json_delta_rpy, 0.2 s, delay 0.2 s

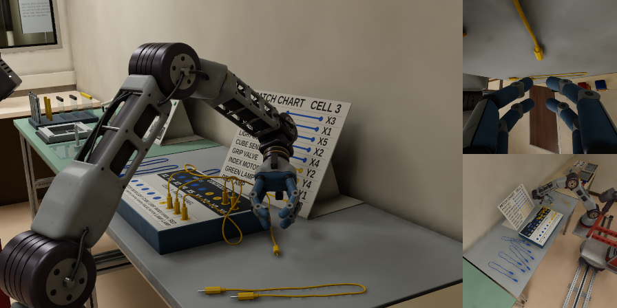R 792 53 78, -46 -70 -55, 83 -55 1, 18, tips 18 -17 147, 18 17 146, -18 17 147, -18 -17 146. Base. Camera 203 -1000 510, 42 88 -23, 90 -44 -6

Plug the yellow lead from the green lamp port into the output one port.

{"arm": {"position": {"x": -0.4, "y": -1.1, "z": -9.5}}}
